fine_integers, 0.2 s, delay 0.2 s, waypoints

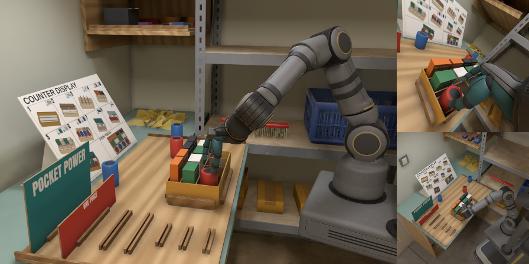R 397 264 118, 24 5 -97, 71 -69 14, 34, tips 12 7 104, 12 71 105, 6 37 55. Base. Camera 48 958 461, 46 -83 -32, -88 -48 1
39687,26374,11836,28214,12162,3782,3443,1224,684,10441,1240,7122,10541,564,3653,5480,0,0,0

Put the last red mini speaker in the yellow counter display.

46174,20814,17836,28216,12162,3771,4080,1221,328,10441,1244,7375,10533,564,3659,6167,-42,-23,0
